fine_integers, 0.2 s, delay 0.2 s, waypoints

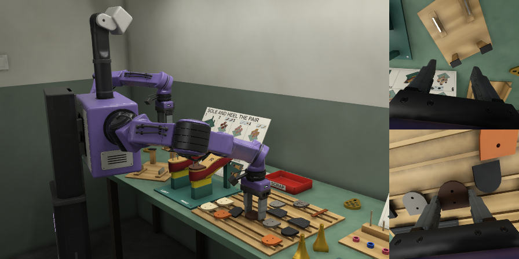R 457 -376 31, 0 0 -100, -24 97 0, 54. L 360 260 211, 0 0 -100, -14 99 0, 68. Base. Camera -201 -1443 621, 37 90 -23, 92 -39 -3
45672,-37572,3056,-3742,31178,44,5414,36018,25981,21053,2206,-31331,-51,6799,0,0,0

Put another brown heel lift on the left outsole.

44580,-34483,10654,-3847,31168,-65,5109,35983,25967,21054,2197,-31302,-11,6799,23,0,-9
